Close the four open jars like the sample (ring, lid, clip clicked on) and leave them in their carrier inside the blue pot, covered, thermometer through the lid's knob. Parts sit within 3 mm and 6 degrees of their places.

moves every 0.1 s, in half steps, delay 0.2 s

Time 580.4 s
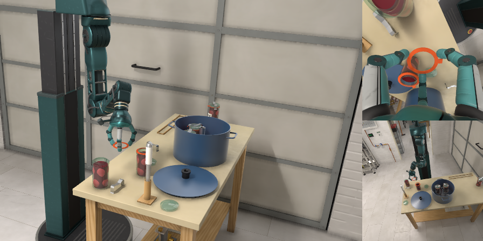C520 R445666616501600502495499600065t500460653i536521652m465520652e408644675

R446492404498516501500
R458494427498514501500
R476496458
hold
hold
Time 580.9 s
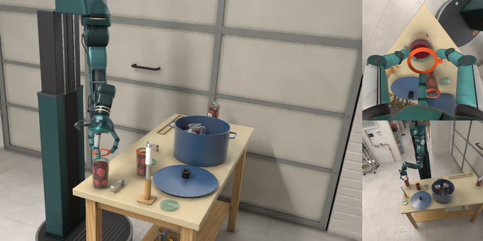C520 R430663590500600501510499599065t500460653i536521652m465520652e413642658

hold
hold
R499520498
R499538498
R500538500
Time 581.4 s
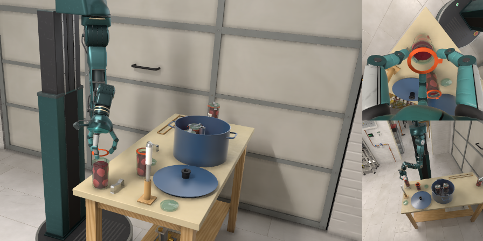C520 R429663588500600500511500599065t500460653i536521652m465520652e413642657

R500528500
R500516500
hold
R500500500
hold
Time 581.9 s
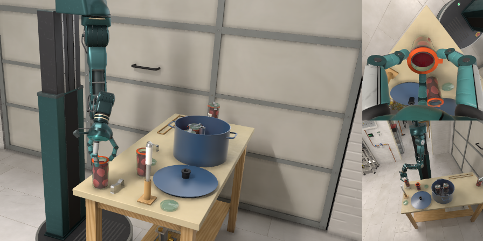C520 R429671588500600500511500599065t500460653i536521652m464521652e412642661

Rm501499500
Rt500501500i499500500m501500500
R500502500t500499500i501500500m500500499
R500504500499498498500m499500500
Rt500498500i502501500m498501500
Rt500497500i502501500m498501500
R500496500t500494500i505503500m495503500
R508472497t500494500
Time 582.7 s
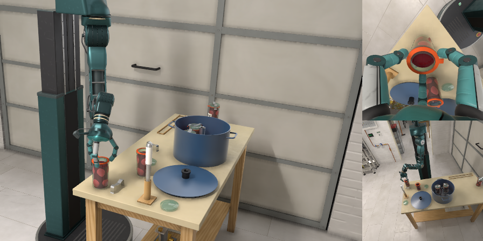C520 R429671588501600500510500599069t500458653i538522653m463522652e412643661

R521446492500498500500
R550436478500490500500
R580436466501484502500
R598438457501482502500
R604440455500482500500
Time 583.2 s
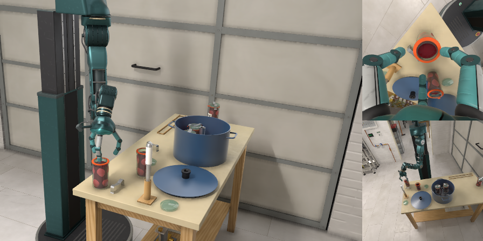C520 R435661585501600499507501600081t500451653i542524653m458524652e415641654

R603442456500482500500
R601440457499482498500
R601440457499482498500
R603442456499480498500
R604444455499480498500
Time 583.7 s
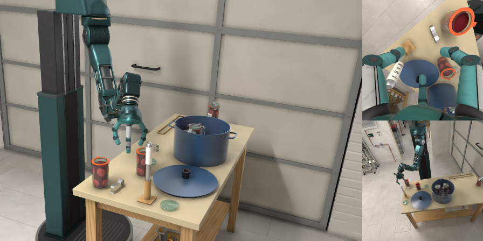C520 R463645574500600500490500599081t500451653i542524653m458524652e433628635

R606454454499482498500
R601486457499482498500
R591524461499484498500
R571568469499488498500
R545598478498492497500
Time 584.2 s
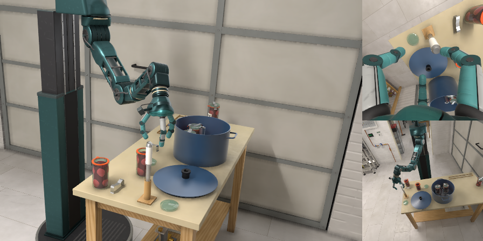C520 R491633561499600500472499596081t500451653i542524653m458524652e450608623

R522600491498496497500
R505582497
R499548498
hold
hold
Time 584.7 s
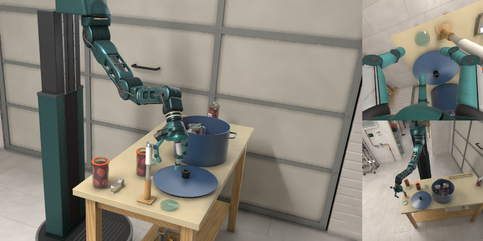C520 R503654557500600501465499594081t500451653i542524653m458524652e454604623

hold
hold
hold
R498504501
R498514501e498514501
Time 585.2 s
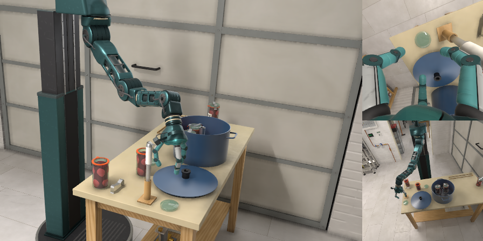C520 R503656557500600500465500594081t500451653i542524653m458524652e453605623

R500528500e500530500
R500540500e500540500
R502548499e500542500
R502550499e500542500
R500546500e500544500
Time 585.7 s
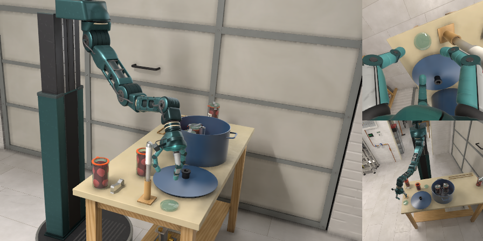C520 R502664557500600500466500594081t500451653i542524653m458524652e453611623

R500540500e500544500
R500542500e500544500
R500542500e500544500
R500544500e498544501
R500544500e500544500
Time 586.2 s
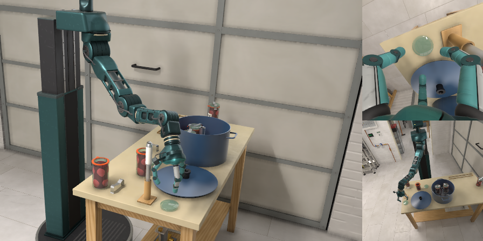C520 R502677557500600500465500594081t500451653i542524653m458524652e453623623

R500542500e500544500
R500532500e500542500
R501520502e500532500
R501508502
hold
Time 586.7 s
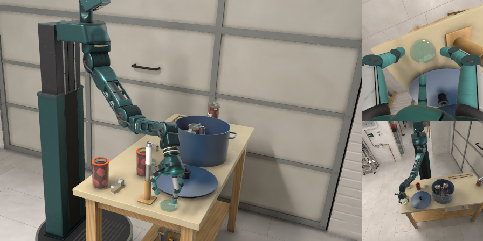C520 R502687556500600500466500594081t500451653i542524653m458524652e453635623

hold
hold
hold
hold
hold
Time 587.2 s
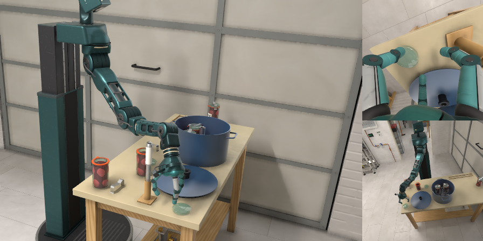C520 R503688557500600500466500594081t500451653i542524653m458524652e453636623

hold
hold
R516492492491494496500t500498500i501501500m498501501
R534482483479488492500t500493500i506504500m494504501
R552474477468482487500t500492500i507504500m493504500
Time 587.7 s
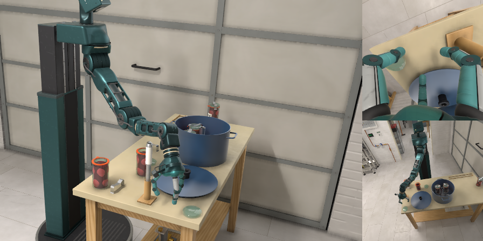C520 R503688556501600499465501594081t500451653i542524653m458524652e453636623

R563470472462478481500
R566470470461476480500
R565470468463478479500
R555474475468482480500
R540482482476486484500
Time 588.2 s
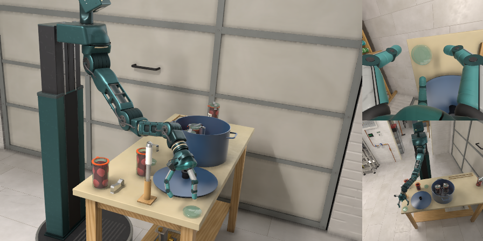C520 R517681549516595473452532582097t500443653i549528653m451528652e454639627

R522490491486492490500
hold
hold
hold
hold
